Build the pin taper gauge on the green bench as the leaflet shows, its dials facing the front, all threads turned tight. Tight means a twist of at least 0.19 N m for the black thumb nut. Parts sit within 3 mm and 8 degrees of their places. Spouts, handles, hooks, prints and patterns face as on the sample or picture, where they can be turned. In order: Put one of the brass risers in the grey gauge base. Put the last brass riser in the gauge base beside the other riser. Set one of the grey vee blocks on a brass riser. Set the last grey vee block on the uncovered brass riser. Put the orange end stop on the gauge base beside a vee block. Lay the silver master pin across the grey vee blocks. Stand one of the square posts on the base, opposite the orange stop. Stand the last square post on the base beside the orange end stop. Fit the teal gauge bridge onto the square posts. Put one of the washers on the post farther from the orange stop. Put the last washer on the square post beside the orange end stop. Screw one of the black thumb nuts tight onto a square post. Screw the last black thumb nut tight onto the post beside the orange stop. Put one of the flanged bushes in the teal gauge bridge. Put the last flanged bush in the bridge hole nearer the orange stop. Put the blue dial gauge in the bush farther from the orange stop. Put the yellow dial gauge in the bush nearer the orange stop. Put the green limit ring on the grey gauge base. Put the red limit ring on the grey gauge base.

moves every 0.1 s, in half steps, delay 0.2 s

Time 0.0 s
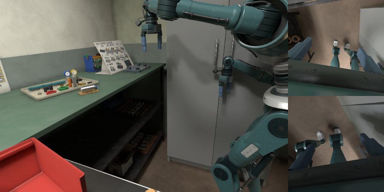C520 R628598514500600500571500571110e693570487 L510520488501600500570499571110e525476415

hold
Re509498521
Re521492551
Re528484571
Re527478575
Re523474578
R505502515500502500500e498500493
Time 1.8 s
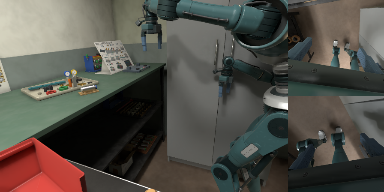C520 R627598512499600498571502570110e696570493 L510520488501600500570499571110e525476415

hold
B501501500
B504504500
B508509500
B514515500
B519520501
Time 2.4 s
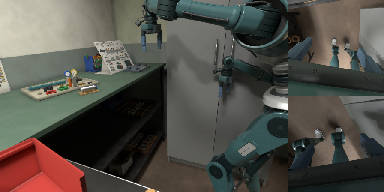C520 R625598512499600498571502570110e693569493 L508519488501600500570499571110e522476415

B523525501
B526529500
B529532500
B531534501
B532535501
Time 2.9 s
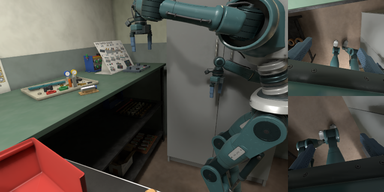C520 R608598511499600498571502570110e674569492 L491519487501600500570499571110e503476414

B532536501
B532536501
B531534501
B529532500
B527529500
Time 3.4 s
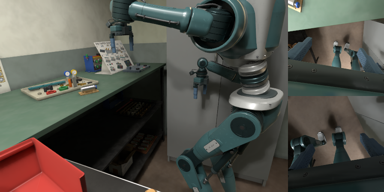C520 R582598510499600498571502571110e648569491 L465520485501600500570499571110e477476412

B523525500
B519520501
B514516501
B510511500
hold
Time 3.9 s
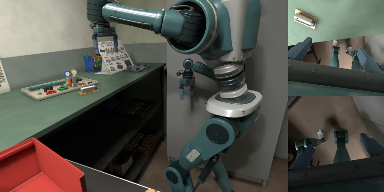C520 R562598509499600498571502571110e630569490 L445520484501600500570499572110e460476411

hold
hold
hold
hold
hold
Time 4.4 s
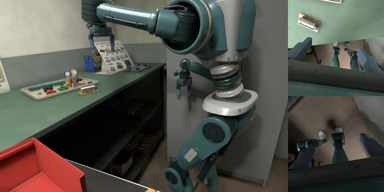C520 R560598509499600498571502571110e629569490 L444519484501600500570499571110e458476411

hold
R470506499504500512500
R445510498506500524500
R458506497503500519500
hold
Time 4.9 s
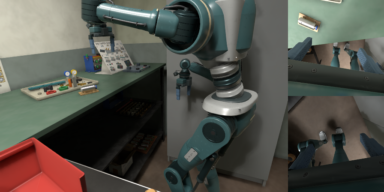C520 R554599509490600501570507571110e628570489 L443520484501600500570499571110e458476411

hold
hold
hold
hold
Re510492536
Re520484570
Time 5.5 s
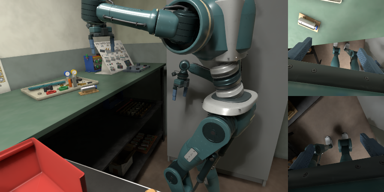C520 R552599508487599501570508571110e628570489 L443520484501600500570499571110e458476411

R499500502e519478583
Re516474581
Re512468580
Re508464578
Re502462576
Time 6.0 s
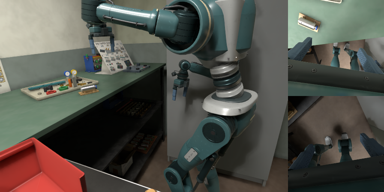C520 R552599508487599502570508571110e632564509 L443520484501600500570499571110e458476411

Re498460570
R499500502
hold
hold
hold
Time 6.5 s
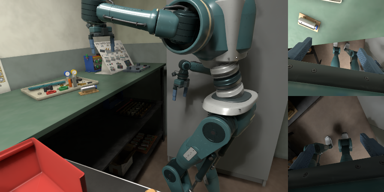C520 R552599508487599501570508571110e633560516 L443519484501600500570499571110e458476411

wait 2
B500502497
B498507492
B497514485
B496520478
B495526473
B494530468
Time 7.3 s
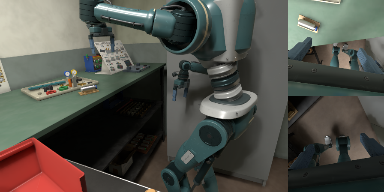C520 R553599505487599502573508568110e633560510 L443519485501600500573499569110e455476412

B494533465
B494534463
B494534463
B494533464
B494531467
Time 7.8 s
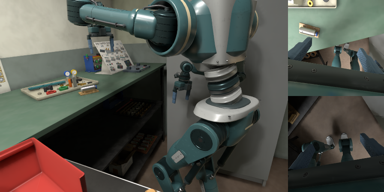C520 R552599493488599503581508558110e632560488 L440520489501600500581499558110e443476415

B494528470
B495523475
B497518480
B498512487
B499505494
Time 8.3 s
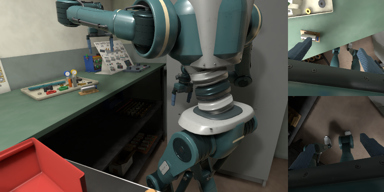C520 R550599484488599505587508548110e630560470 L439520492501600500587499549110e433476418

hold
hold
hold
hold
hold
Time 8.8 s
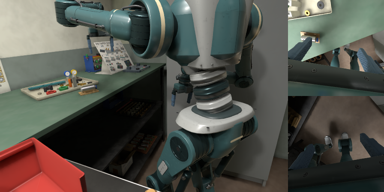C520 R550599484488599505587508548110e630560469 L439520492501600500587499548110e433476418

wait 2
R499506504499504502500
R499518514499510504500e501506487
R499532525496520505500e499510476
R504548534495528507500e499512463
R513566544495536507500e501514453
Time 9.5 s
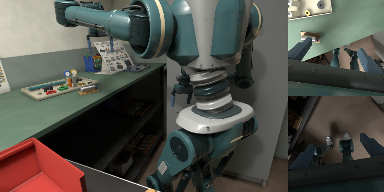C520 R550604488486599504592512538110e629561466 L439519492501600500587499548110e432476418

R530584548495544507500e503516443
R556602548496550505500e505514433
R588620539496554500500e506512423
R622636522495560496500e507508417
R657644495495562492500e509502411
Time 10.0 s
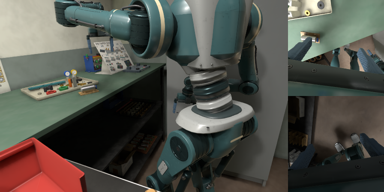C520 R565632499484599506598516493110e630565450 L439520492501600500587499548110e432476418

R688646459495560485500e509496407
R714638418495558479500e507490404
R729622377493556474500e507484404
R731598343492552471500e507478410
R719568319492546471500e505474416
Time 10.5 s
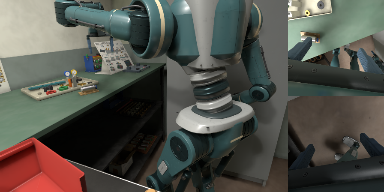C520 R613665484501600504584501446110e632564426 L439520492501600500587499548110e432476418

R697540309490538470500e502472423
R670516311489532472500e499472435
R637498330492526476500e500474446
R605488357493520480500e500478457
R570486397495514485500e498484471
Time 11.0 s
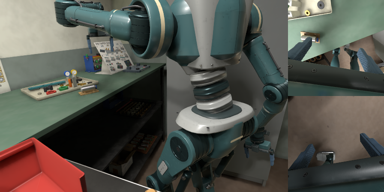C520 R663675435525596491558477422110e633556407 L439519492501600500587499548110e432476418

R538490442497508490500e498492484
R513496477
hold
hold
hold
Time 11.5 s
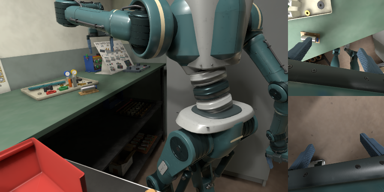C520 R673673420531594486550471418110e633554403 L439520492501600500587499548110e432476418

hold
hold
R501500503
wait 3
B503498500
B510495498
B521490496
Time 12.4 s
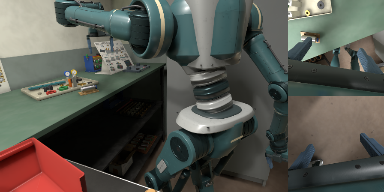C520 R673673420531594487550472418110e633554403 L439520492501600500587499548110e432476418

R499500502 B532484495
B541479494
B548475492
B553473491
B556472491
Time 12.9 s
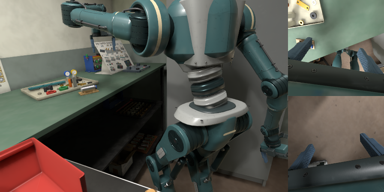C520 R673673439531594486549472417110e633554422 L440519515501600500588499547110e432476441

B557471491
B555471490
B552473491
B546477492
B538481494
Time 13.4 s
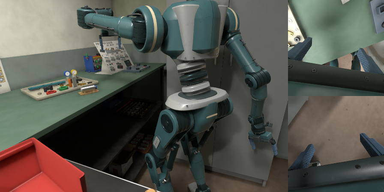C520 R673673466531594485546471416110e633554453 L444520550501600500590499544110e433476480

B529486495
B518491497
B508496499
R501500498500500500500
hold
